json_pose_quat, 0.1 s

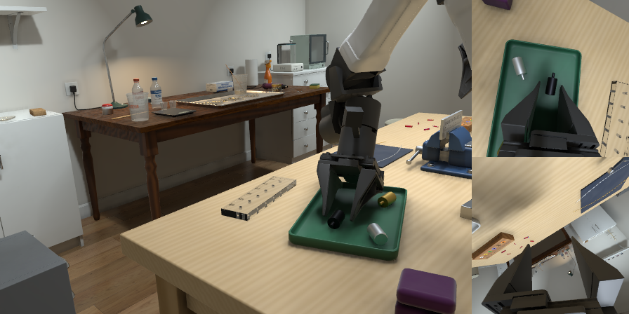R 296 -300 967, 70 6 -71, 23 93 30, 75. L 311 287 874, -15 54 -83, 97 26 0, 36. Camera 42 768 1115, 68 -68 -27, -72 -69 -5
{"right": {"position": [0.296, -0.300, 0.967], "rotation": [0.367, 0.164, 0.910, 0.099], "gripper": 0.075}, "left": {"position": [0.311, 0.287, 0.874], "rotation": [0.232, -0.582, -0.759, -0.177], "gripper": 0.036}}

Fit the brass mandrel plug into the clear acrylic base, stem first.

{"left": {"position": [0.312, 0.278, 0.885], "rotation": [0.233, -0.580, -0.762, -0.172]}}
